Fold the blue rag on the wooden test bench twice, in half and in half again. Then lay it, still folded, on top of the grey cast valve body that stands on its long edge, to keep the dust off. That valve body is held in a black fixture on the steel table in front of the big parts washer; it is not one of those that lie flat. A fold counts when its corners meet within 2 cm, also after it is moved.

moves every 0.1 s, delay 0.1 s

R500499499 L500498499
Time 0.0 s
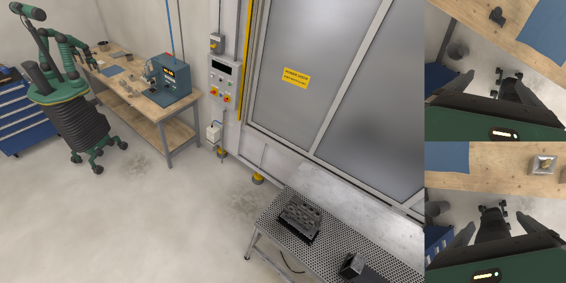C546 R164790799500600500590500457110e158677735 L088794865500600500590500457110e077686798

B502503498
B507511493
B514522485
B521533478
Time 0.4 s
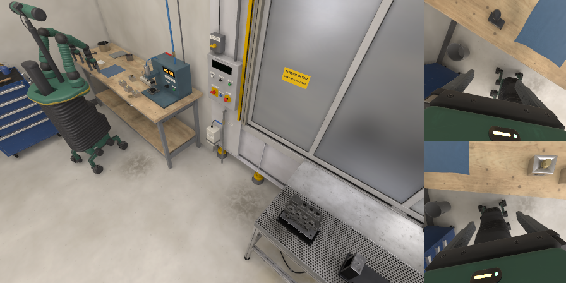C546 R164789800500600500590501456110e157677737 L089793867500600500590501456110e076686800

B527541473
R494499505 B532547470
B534550467
B535551466
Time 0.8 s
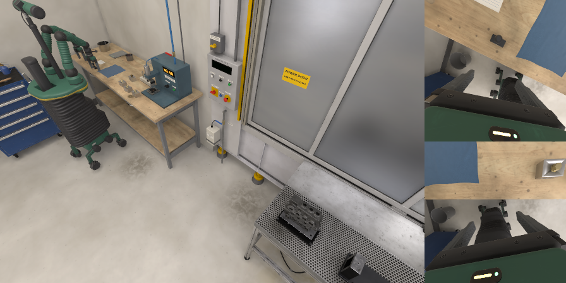C546 R158790816500600500586500448110e148677751 L089794888500600500586500448110e072686821

B534548467
B531544469
B526538473
B521531479
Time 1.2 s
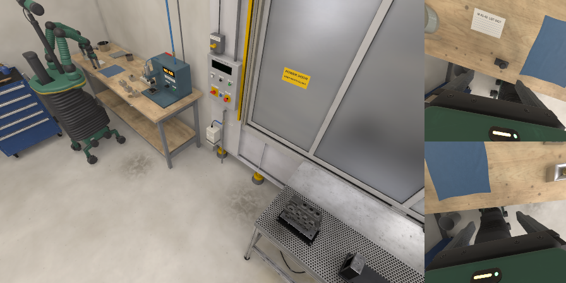C546 R154790833500600499580500440110e138677768 L093795912500600499580499440110e069686846

B514521486
B506510494
hold
L502496493
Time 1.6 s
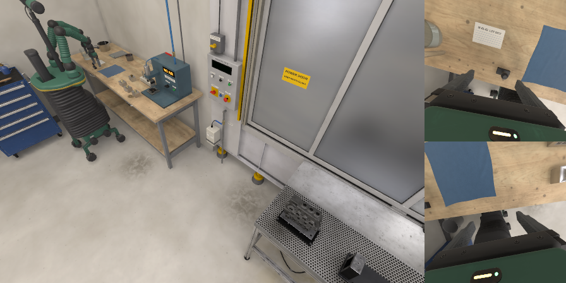C546 R154790840500600499578499437110e134677777 L095795921500600499578499437110e069686857

hold
hold
hold
hold
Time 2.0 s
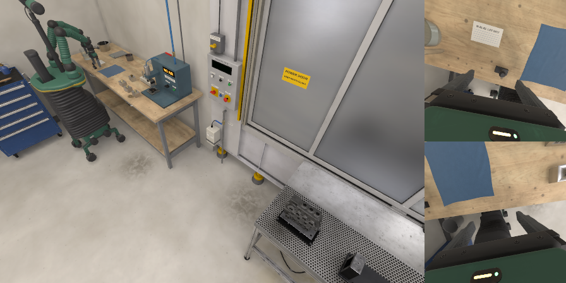C546 R155790837500600500578500437110e134677776 L096794918500600500578500437110e069686857

hold
hold
hold
hold
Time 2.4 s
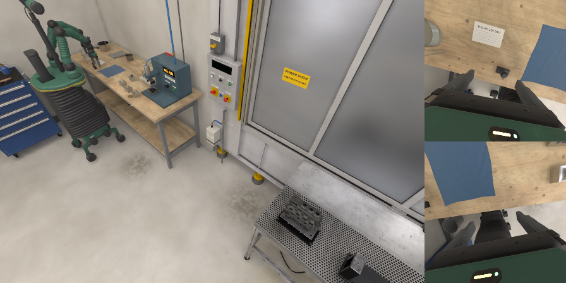C546 R154790838500600500578500437110e133677777 L095794919500600500578500437110e069686857

R507501508500492500460 L511499496500508500460
R514503518500483500460 L523501493500517500460
R522508529500474500460 L537503490500527500460
R528511536500468500460 L546506488500534500460
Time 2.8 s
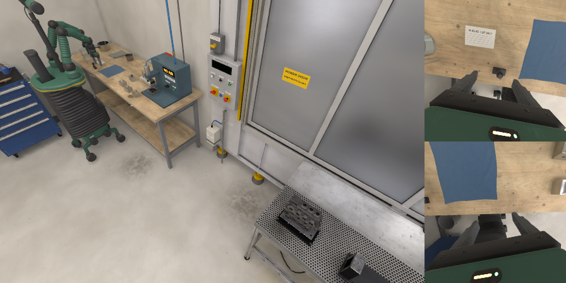C546 R158791844500600499587500451081e135678781 L101795918500600500566500425085e070686858

R530515538501465500460 L550509487500536500460
R530518538501464500470 L549512486501537500466
R528522536501464500500 L546516486501537499500
R526527533501464500500 L543521487500537499500
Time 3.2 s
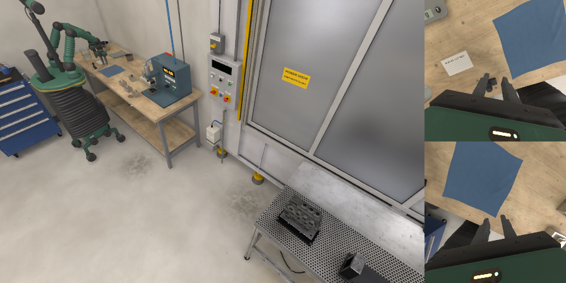C546 R169798861499600499600501500029e145686797 L122800913499600500519500402029e077691861

R523533530501463499500 L539528489500537499500
R519538526502463499500 L534534491500536500500
R514542519502465500500 L525540492500535500500
R509542513501467500500 L516541494501533499500
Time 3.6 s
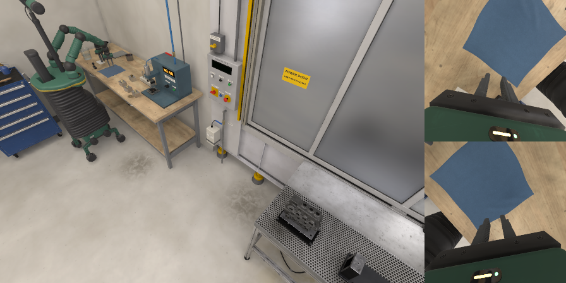C546 R178813873499600499586501551029e156700810 L138813910499600499465499406029e086701867

R505533506501474499500 L508532496501526498500
R501522501501483499500 L502520498500517499500
R499510499501492499500 L499509499500508499500
hold
